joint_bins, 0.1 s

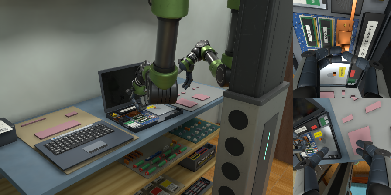R joints 38 -5 110 61 -112 85, 411 -313 970, 19 25 -95, -24 -92 -30, 70, tips 0 -44 146, 12 43 147, -12 43 147. L joints -41 8 85 -26 -61 -137, 481 -68 877, 1 0 -100, 100 -8 1, 0, tips 0 9 129, 12 -10 132, -12 -6 130. Torso joints 748. Base. Camera -419 865 1441, 63 -69 -36, -74 -68 2

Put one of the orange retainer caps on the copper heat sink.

128 128 128 128 128 128 142 128 128 128 128 128 128 128 128 128 128 128 127 128 129 129 0 128 128 128 128 128 128 128 128 128 128 128 128 128
